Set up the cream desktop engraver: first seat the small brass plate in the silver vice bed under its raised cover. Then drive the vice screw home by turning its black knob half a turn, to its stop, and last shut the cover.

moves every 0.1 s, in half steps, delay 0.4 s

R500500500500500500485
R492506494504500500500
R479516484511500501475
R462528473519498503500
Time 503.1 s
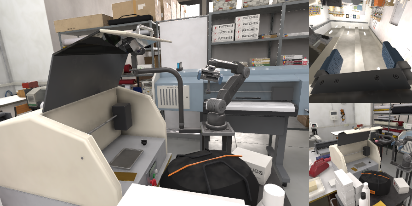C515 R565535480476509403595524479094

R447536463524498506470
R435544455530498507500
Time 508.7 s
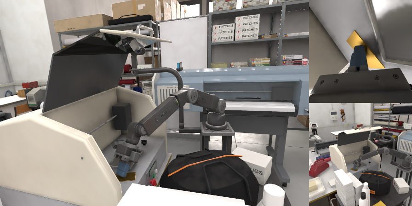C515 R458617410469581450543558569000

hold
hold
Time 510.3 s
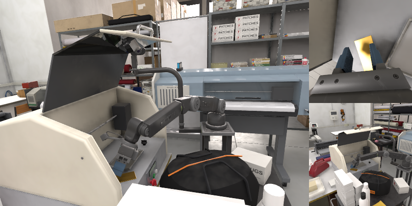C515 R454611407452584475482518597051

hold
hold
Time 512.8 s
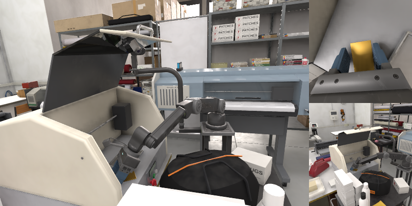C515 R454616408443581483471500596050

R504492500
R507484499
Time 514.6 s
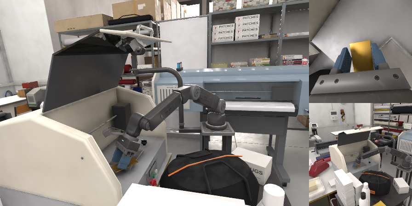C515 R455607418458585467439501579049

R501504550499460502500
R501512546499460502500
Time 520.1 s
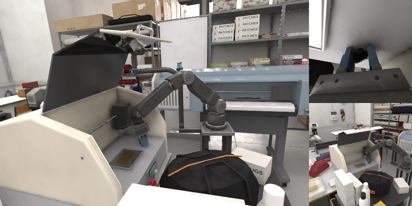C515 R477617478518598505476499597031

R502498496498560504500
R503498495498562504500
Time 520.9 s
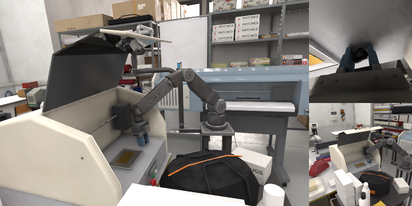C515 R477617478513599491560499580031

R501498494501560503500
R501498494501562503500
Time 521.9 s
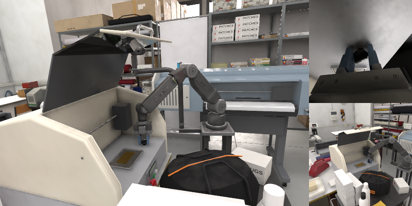C515 R477617478499599487599499483031

R498498495502542501500
R498498495502530501500
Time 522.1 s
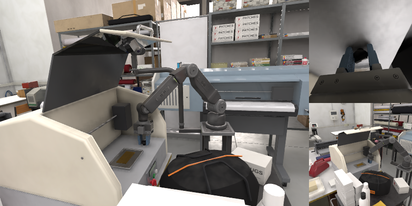C515 R477617478496599489590499456031

R498498495502522501500
R498498495502516501500
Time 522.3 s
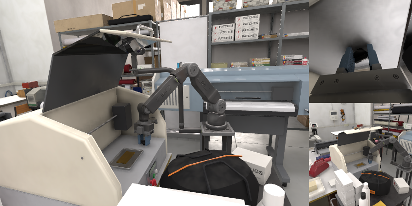C515 R477617478494599490580499440031

R497498496503512499500
R497498496503512499500
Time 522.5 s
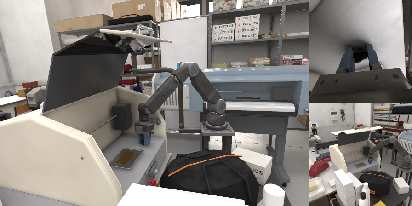C515 R477617478493599491573499432031

R497498496502512501500
hold
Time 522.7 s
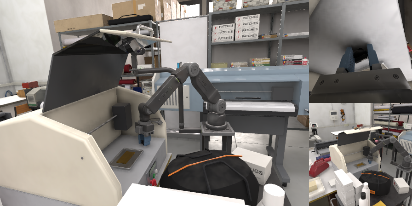C515 R477617478493599491569499427031

hold
R497498496501512503513
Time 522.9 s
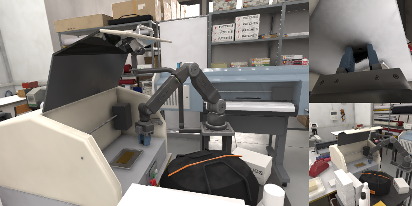C515 R477617478493599492568499427031

hold
hold
hold
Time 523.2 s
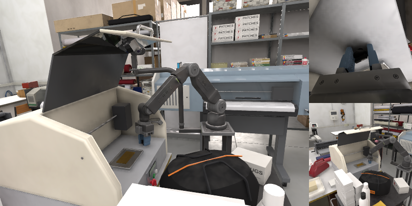C515 R477617478493599492568499427031

R500500500
R500500500500502500500
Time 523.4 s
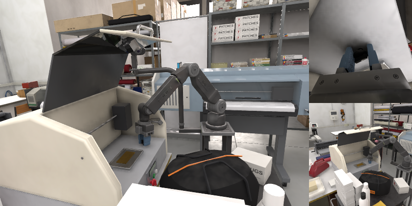C515 R477617477493599492567499425036

R500496500
R500486500
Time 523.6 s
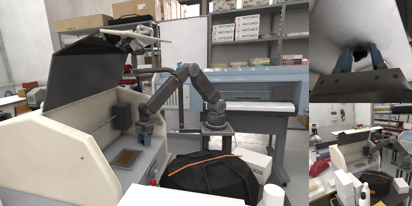C515 R477617477492599493565500424044

R500474500
R500464500
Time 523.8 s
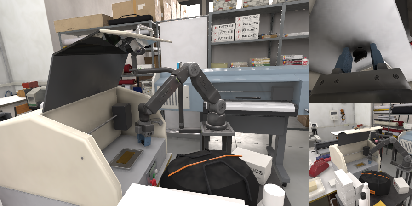C515 R477617477492599493564500423044

R507452495507488499497
R523436487522466498500
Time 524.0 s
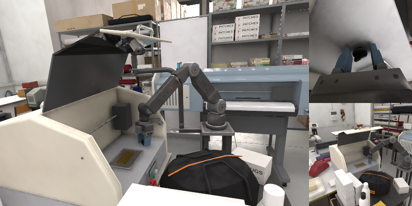C515 R477616477492599493564500423044

R532424481530450498500
R535420480533444497500
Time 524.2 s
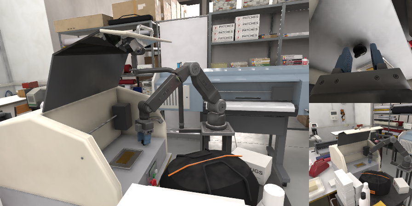C515 R477612477492599493564500423044

R533420479533444497500
R533422479536444496500
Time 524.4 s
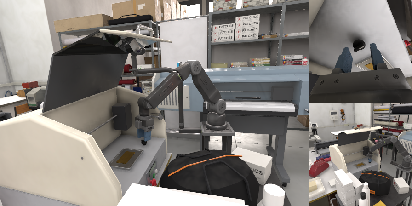C515 R479606476493600499572504431044

R533420479536446496500
R533420479536446496500
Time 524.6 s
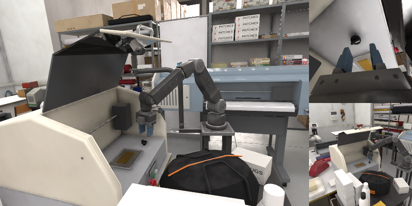C515 R483597474493599509585511448041

R533418479535446498496
R534416477535446498500
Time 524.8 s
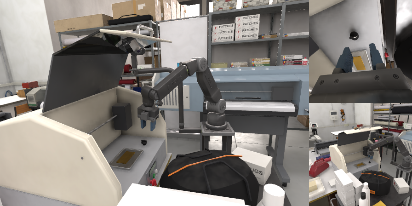C515 R487586471490597523595516473041

R533416476536446496500
R533416476536446496500
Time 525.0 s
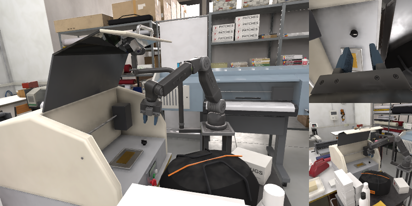C515 R490580469487594531598517489041

R531418475536448496500
R532416474538448497500
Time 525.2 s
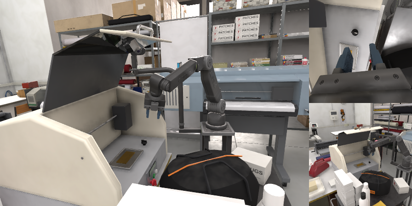C515 R493571467481590540598516511041

R532414474538448497497
R532414474538446497500
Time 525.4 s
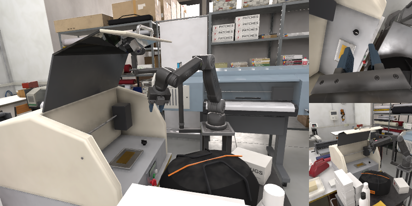C515 R497562464474584546594512532037

R532414474538446497500
R533414472538448497500
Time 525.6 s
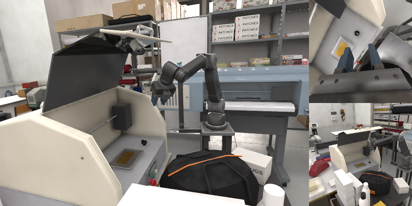C515 R500553462465578552586505551037

R531412471539448498500
R531412471539448498500
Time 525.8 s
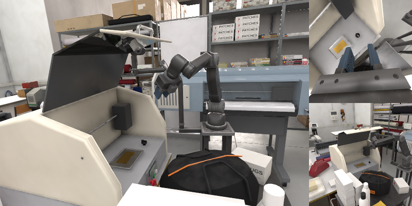C515 R504544459456571554574496567034

R532412469539448498497
R530412468539448498500
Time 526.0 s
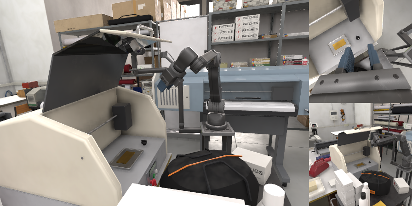C515 R507534456446565554560485578034

R527412469539448498496
R525412470538448500500
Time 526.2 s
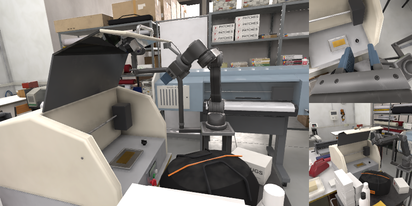C515 R510525453436557551544473586034

R519414472540448501500
R511418474540448501500
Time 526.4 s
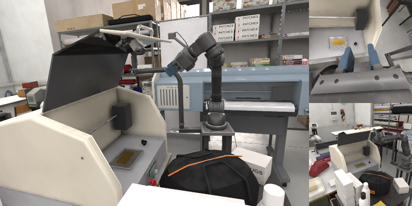C515 R514516449427551546527460588034

R499420479540450501500
R489422483542450502500
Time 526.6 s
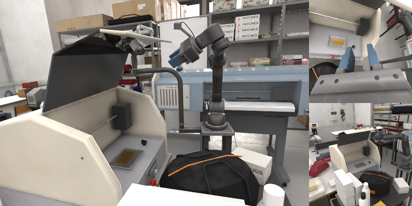C515 R517506446420546538511448585030

R475428487544450502500
R463436492544450502500
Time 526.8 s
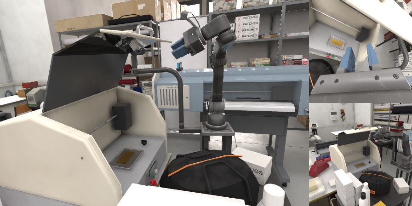C515 R518498443413541528495436577030

R452446497542452502500
R445458501541456503500
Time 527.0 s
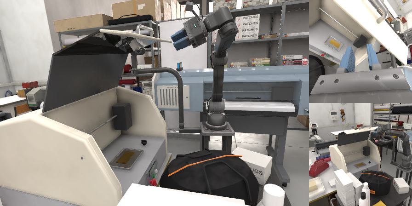C515 R516487441408536515480423561030

R447472502536462505500
R458484503528472503500
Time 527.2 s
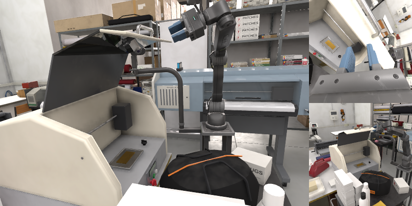C515 R513482440407535507472417548030

R471492503517482502500
hold
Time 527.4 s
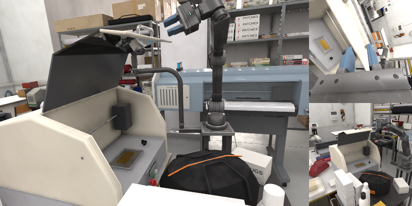C515 R508478441406534496466411530030

R497500501
hold
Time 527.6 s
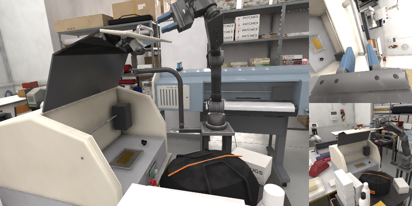C515 R503476441406534490465408517030

hold
R487506495501500498497
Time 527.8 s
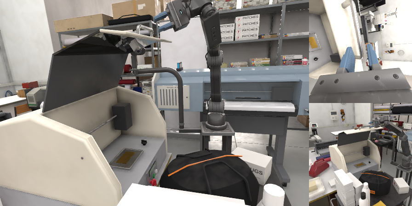C515 R501475441407534487465407512030

R473512491
R465516489
R466514491
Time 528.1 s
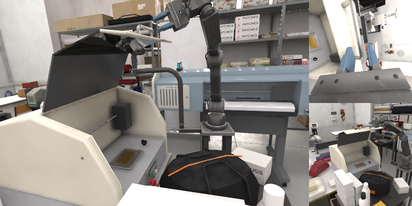C515 R501475441407534487465407513030

R472514492
R480510494
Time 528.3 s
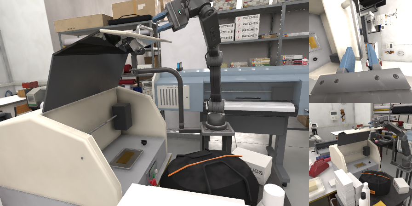C515 R498477440407534487464407512027

hold
R498502499
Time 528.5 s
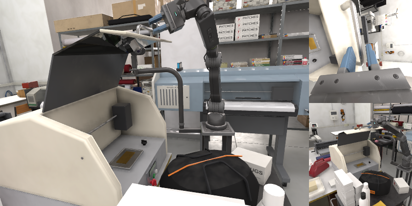C515 R495478439407535487464407512027

hold
R500500500500500500481
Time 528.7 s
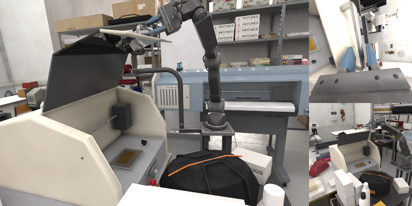C515 R493479439407534487464407512027

hold
hold
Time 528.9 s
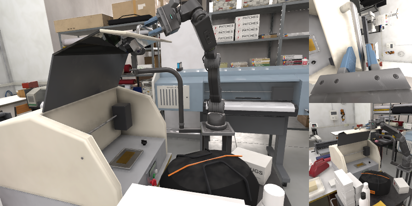C515 R492480438407534487464407512027

hold
hold
hold
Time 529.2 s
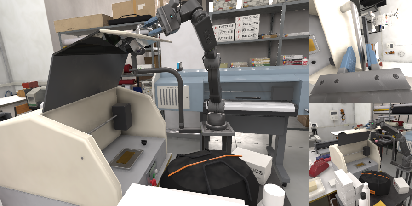C515 R492480438407534487464407512027

hold
hold
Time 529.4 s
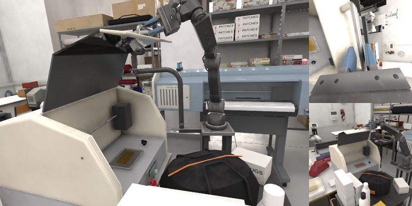C515 R492479438407534487464407512012

R505510498501500498500
R516522495500500496500
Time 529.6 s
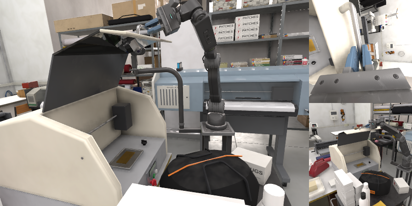C515 R492479438407534487464407513012

R530540491499502493500
R540558487499502488500
R548576482499502484500
R553594480498504481500
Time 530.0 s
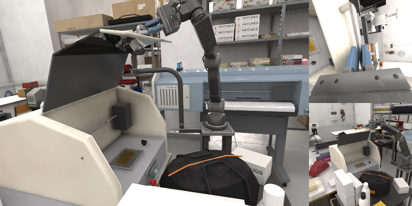C515 R492480438407534487465407513012

R554610478498504478500
R550618481499504477500
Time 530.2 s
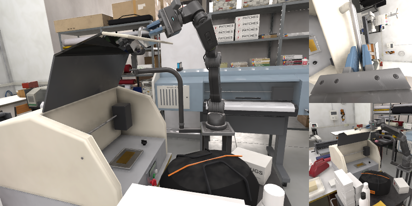C515 R495484437407535487464408513012

R543622482499504477500
R535624484498504478500
